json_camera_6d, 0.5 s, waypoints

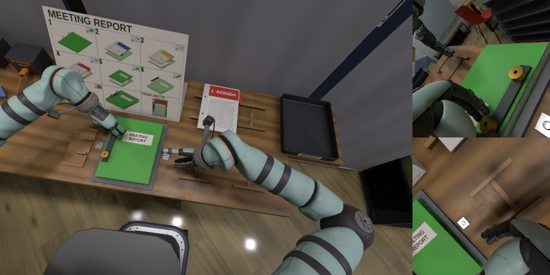R -101 57 583, -97 -1 26, 22 44 87, 81, tips 13 -10 103, 18 89 104, 3 90 105. L -311 -18 671, -13 41 90, -90 -44 7, 27, tips 13 -20 104, 18 -59 106, 3 -59 105. Base. Camera 679, 12 -41 -90
{"right": {"position": [-0.101, 0.057, 0.583], "rotation": [0.126, -0.896, 0.425, 0.225, 0.444, 0.868], "gripper": 0.081, "thumb": [0.013, -0.010, 0.103], "index": [0.018, 0.089, 0.104], "middle": [0.003, 0.090, 0.105]}, "left": {"position": [-0.311, -0.018, 0.671], "rotation": [-0.425, 0.800, -0.422, -0.896, -0.437, 0.075], "gripper": 0.027, "thumb": [0.013, -0.020, 0.104], "index": [0.018, -0.059, 0.106], "middle": [0.003, -0.059, 0.105]}, "base": [0.000, 0.000, 0.000]}

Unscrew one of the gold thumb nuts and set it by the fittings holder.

{"right": {"position": [-0.100, 0.058, 0.583], "rotation": [0.126, -0.896, 0.425, 0.224, 0.443, 0.868], "gripper": 0.081, "thumb": [0.013, -0.010, 0.103], "index": [0.018, 0.089, 0.104], "middle": [0.003, 0.090, 0.105]}, "left": {"position": [-0.311, -0.020, 0.670], "rotation": [-0.990, 0.014, -0.137, -0.069, -0.912, 0.404], "gripper": 0.027, "thumb": [0.013, -0.019, 0.104], "index": [0.017, -0.059, 0.106], "middle": [0.003, -0.059, 0.105]}, "base": [0.000, 0.000, 0.000]}
